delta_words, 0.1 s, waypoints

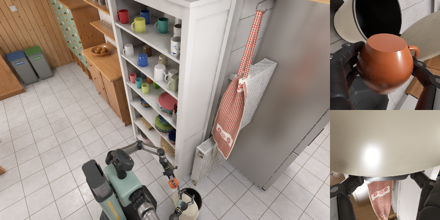R 190 1607 631, 58 -2 82, -82 2 58, 58, tips 0 -40 145, 23 103 129, 0 36 146, -23 103 129. L 68 1708 775, 42 70 -58, 9 -67 -74, 83, tips 0 51 144, 23 -41 146, 0 -50 146, -23 -46 147. Camera 2205, -1 70 72, 100 1 0

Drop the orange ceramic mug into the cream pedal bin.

R left 1 down 1 away 1 tipaway 0 close 5t500504500i500500500m500500500r500500500 L up 1 tipaway 0 close 15t500462493i500522496m500523499r500524497
